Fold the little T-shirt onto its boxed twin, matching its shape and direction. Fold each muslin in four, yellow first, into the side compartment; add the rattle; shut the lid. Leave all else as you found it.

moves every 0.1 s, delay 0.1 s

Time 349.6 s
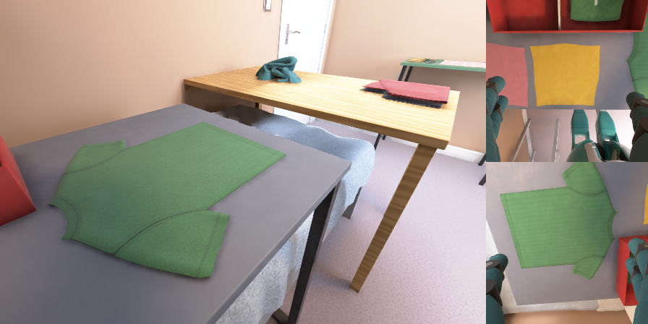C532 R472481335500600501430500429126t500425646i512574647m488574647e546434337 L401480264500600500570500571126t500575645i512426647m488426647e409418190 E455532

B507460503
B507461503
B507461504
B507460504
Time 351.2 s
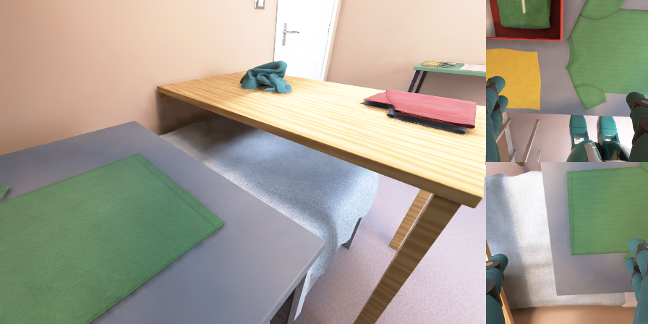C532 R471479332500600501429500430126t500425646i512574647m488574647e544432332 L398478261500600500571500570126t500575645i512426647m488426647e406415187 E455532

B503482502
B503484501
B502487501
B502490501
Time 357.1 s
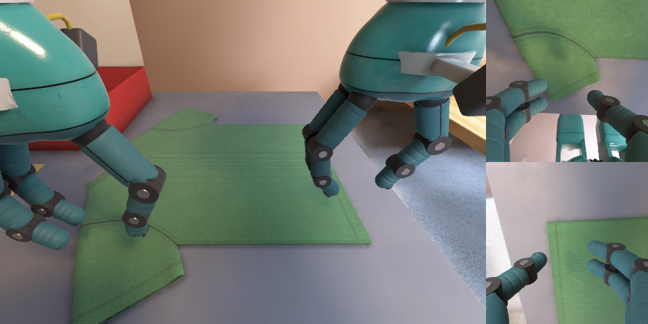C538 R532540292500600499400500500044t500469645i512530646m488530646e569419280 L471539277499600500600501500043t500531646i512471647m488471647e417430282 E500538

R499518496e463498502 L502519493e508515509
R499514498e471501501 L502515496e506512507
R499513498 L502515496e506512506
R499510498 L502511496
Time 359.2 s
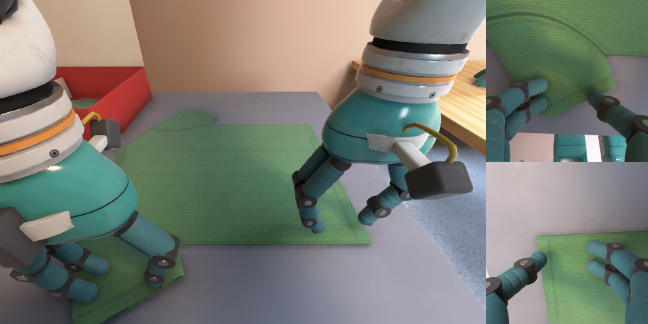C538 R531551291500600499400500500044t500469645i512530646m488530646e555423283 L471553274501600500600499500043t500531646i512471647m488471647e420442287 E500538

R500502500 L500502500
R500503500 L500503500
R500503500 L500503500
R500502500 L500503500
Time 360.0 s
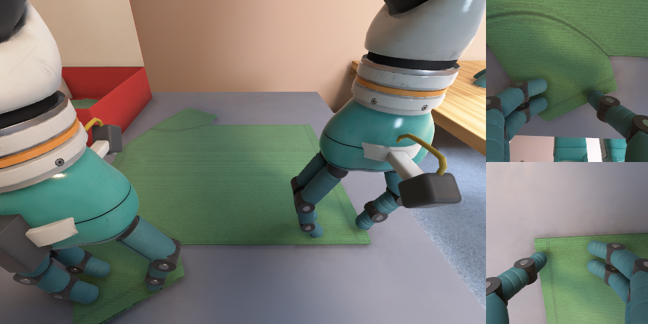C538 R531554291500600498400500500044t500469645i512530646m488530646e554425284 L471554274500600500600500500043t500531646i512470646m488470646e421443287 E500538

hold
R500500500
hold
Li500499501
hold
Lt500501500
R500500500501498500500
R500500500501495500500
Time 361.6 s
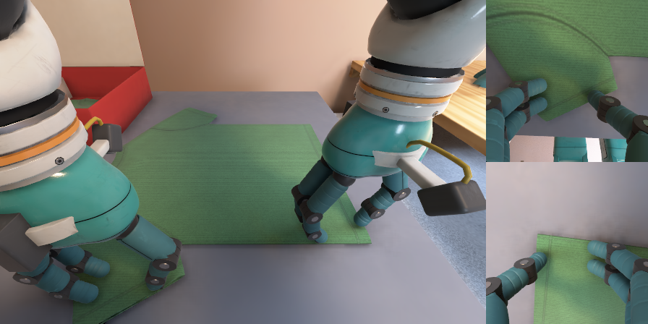C538 R531554291500600501402500481044t500469645i512530646m488530646e553425284 L471554275500600500600500500044t500531645i512470647m488470647e421443287 E500538

hold
R500501500
R500502500
R500503500
R500503501 Lt500499500
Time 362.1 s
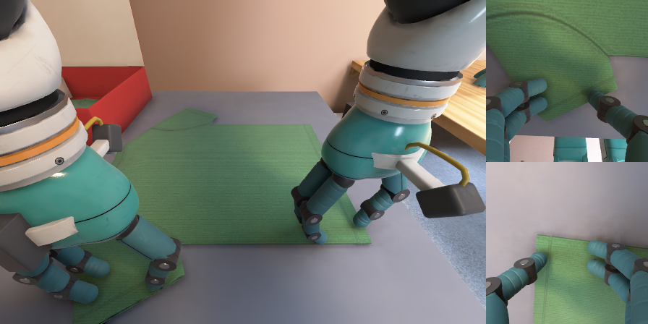C538 R531555291500600501402500481044t500469645i512530646m488530646e553425284 L471554275500600500600500500044t500531645i512470647m488470647e421443287 E500538

R500502501
R500503500 Li500498501
hold
R500502500t500502500i500498501m500498501 L500503500i500500501m500501500
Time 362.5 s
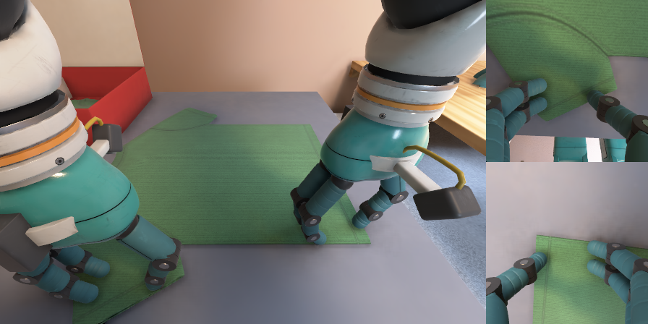C538 R531555291500600501402500481044t500469645i512530646m488530646e552426284 L471554275500600500600500500043t500531645i512470647m488470647e421443287 E500538

R499502501t500507499i500496500m500496500 Lt500495499i500504499m500504499
Rt500514496i500490498m500490498 Lt500489497i500508498m500509498
R499502500t500522493i500483496m500483496 L501502500t500482494i500514496m500515496
R499502500t500521492i500483495m500483495 Lt500479492i500518495m500518495
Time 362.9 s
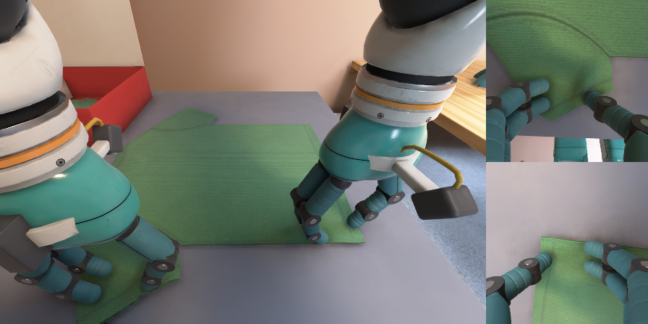C538 R530555291500600501402500481022t500482642i512521645m488522644e552426284 L471554275500600500600500500026t500521643i512477645m488478645e421443287 E500538

R499501500t500514496i500487497m500487497 Lt500483494i500515496m500515496
R499501500t500504501i500494500m500494500 L500501500t500491498i500509498m500509498
R498501500t500497504i500500502m500500502 L500502500t500499502i500503501m500502501
R498502500t500496504 L500503500t500503504i500499502m500499502
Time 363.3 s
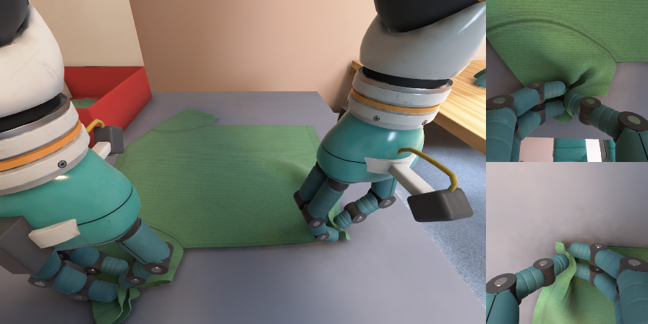C538 R530555291500600501402500481001t500493640i512511643m488511643e551426284 L471555274500600500600500500000t500506638i512490642m488491642e421443287 E500538

R499503500t500494503i500503502m500503502 L501503500t500506504i500497503m500496503
R499503500499500500500t500492503i500505502m500505503 L501503500t500509504i500494503m500494503
R498503500t500490504i500507503m500507503 Lt500511505i500492504m500492504
Rt500494503i500505502 Lt500508504
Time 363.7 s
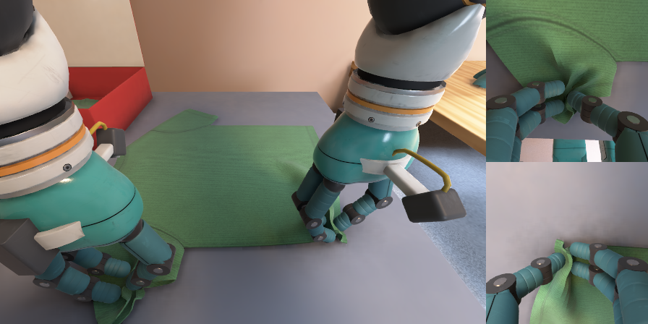C538 R529556291500600501402500481008t500487643i512513644m488512644e551427284 L472555275501600500600499500007t500512642i512488644m488488644e421444288 E500538

R499503500t500498502i500502502m500503502 Lt500503502i500496502m500496502
Rt500504500i500498500m500499501 L499504500t500497499i500501500m500501500
R498503499t500511496i500492498m500493498 L499503500t500489496i500507498m500507498
Rt500517492i500486495m500488496 Lt500484493i500512496m500512496
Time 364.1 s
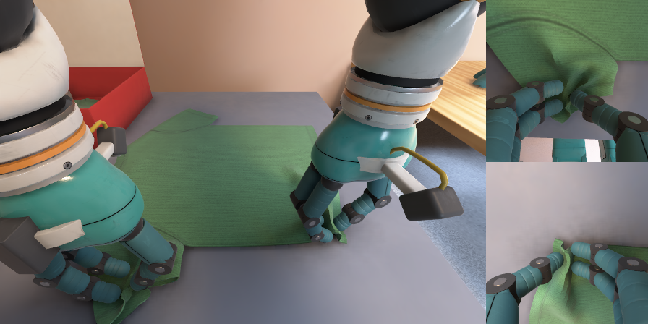C538 R528556291500600500402500481000t500493642i512510644m488509643e551427284 L472555275500600500600500500000t500507641i512491643m488491643e421444288 E500538

R499502500t500516492i500487495m500488495 L500501500t500485493m500511496
R499501500i500489496 L501501500t500488495i500509497m500510497
Ri500489496m500490497 Li500507498
R499502500m500490496 L501502500t500490495i500507498m500511496
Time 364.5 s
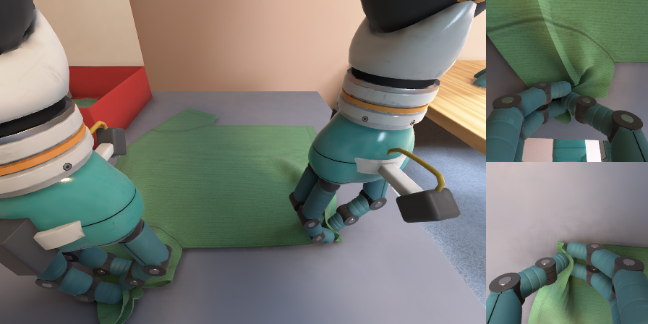C538 R528555291500600500402500481000t500494641i512508644m488508643e550426284 L472555274500600500600500500000t500503640i512496642m488492643e421444288 E500538

R498502500t500514493m500489496 Lt500489495m500512496
R498502500i500489495 Lt500489494i500507497
Li500508497m500513495
R499503500i500488495 Lt500488494
hold
Li500508496
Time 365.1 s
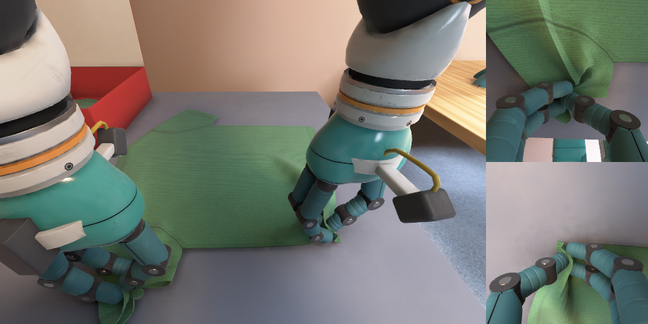C538 R528556291500600500402500481000t500494642i512507644m488507643e550427284 L472555274500600500600500500000t500502641i512497643m488493644e421444288 E500538

Lt500488493m500514495
hold
R499502500 L500502500i500509496
Lt500487493
Lm500514494
hold
Lm500515494
Li500509495
hold
Lt500486492
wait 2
Li500510495
R500501500 L501501501
R500499500499499500500 L501497501499500500500
R499497500498499500500 L501494502
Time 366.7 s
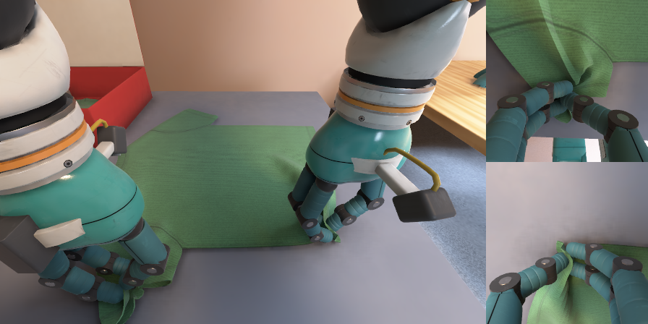C538 R528555291500600500402500481000t500494642i512507644m488507644e551427284 L472554275500600499600500500000t500502642i512499643m488494645e421443287 E500538

R500496501498500500500t500515492m500489495 L501491503499500500500m500515493
R500496501497500500500 L500490503498500500500
R500495501497500501500 L500490504
R500495501497500501500t500515492 L500490505498500501500
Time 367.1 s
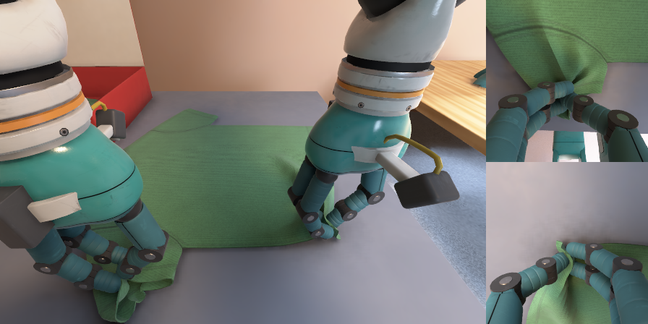C538 R527553291500600496402499481000t500494642i512508644m488507644e558427285 L472549276500600497600500500000t500502642i512499643m488494645e420439286 E500538

R500495502497500500500 L500489506498500501500
R500495502497500500500m500488495 L500489506498500500500
R500494503497500500500i500487494 L500488507498500500500
R500494503497500500500 L500488509497500500500
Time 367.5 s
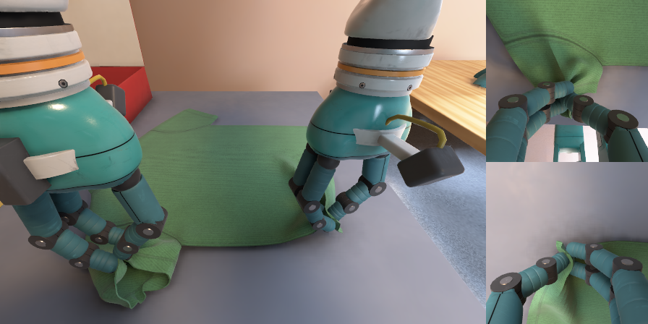C538 R527551292500600492402498481000t500494642i512508644m488507644e564428285 L472545278500600495600500500000t500502642i512499643m488494645e418436284 E500538

R500494503496500500500 L500488509497500500500
R499495503496500500500 L499489510497500500500e496493496
R500494505496500500500 L500488511497500500500
R500494505496500500500 L500488512
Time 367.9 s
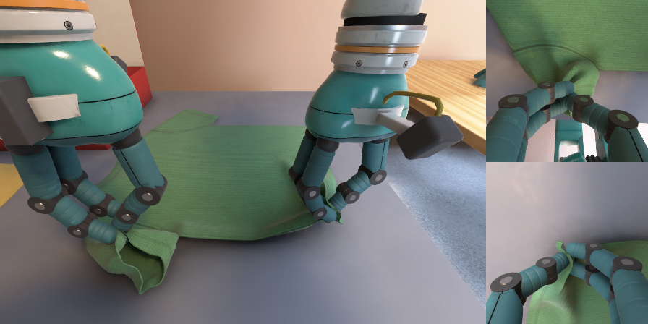C538 R527548293500599487402497481000t500494642i512507644m488507644e569430286 L472539283500600490600500500000t500502642i512499643m488494645e416433282 E500538

R500494505496500500500 L500488512497500500500
R500494505496500500500 L500489514497500500500
R500494506496500500500 L500489515497500500500
R500494506496500500500 L500489515497500500500
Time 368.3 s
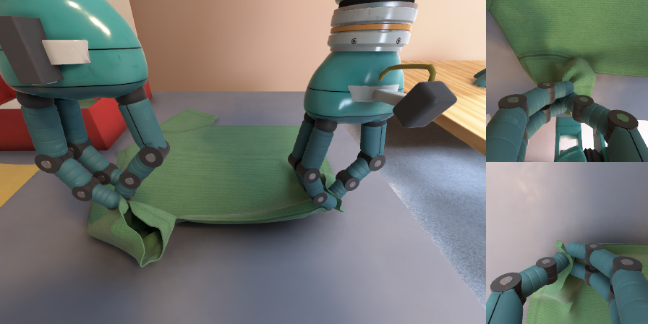C538 R528545295500598481402496481000t500494642i512507644m488507644e572432286 L472534288500599486600500500000t500502642i512499643m488494645e414432282 E500538

R500495507496500500500 L500490515497500500500
R500495507496500500500 L500491517497500500500
R500495507496500500500 L500492517497500500500
R499495508496500500500 L500493518497500500500
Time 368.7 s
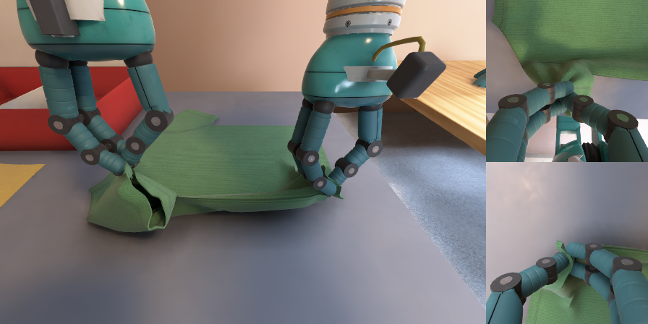C538 R527543298500597475402495481000t500494642i512507644m488507644e574434286 L472530295500598482600500500000t500501642i512499643m488494645e414434282 E500538

R500496509495500500500 L500494519497500501500t500486492
R500498507496500500500 L500496515
L500498507499500500500
hold
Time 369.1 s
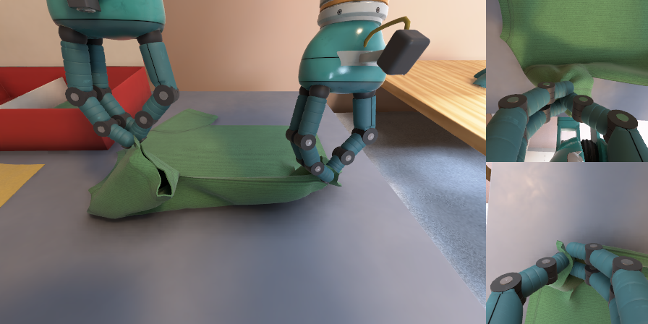C538 R528542301500595470402494482000t500494642i512507644m488507644e574437287 L472528301500598478600500500000t500501642i512499643m488494645e415435283 E500538

hold
hold
R500500500
hold
hold
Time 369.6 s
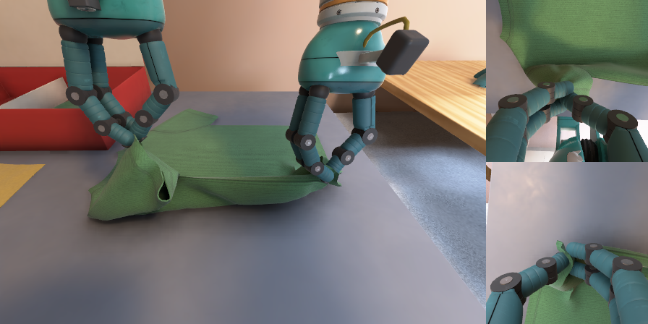C538 R527542301500596470402494482000t500494642i512507644m488507644e574437287 L472528301500598479600500500000t500501642i512499643m488494645e415435283 E500538

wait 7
R500499505498500500500 L500500509499500500500
R500498509496500500500 L499501517497500500500
R500499510495500500500 L499504520496500500500
R500501509496500500500 L500506519497500500500
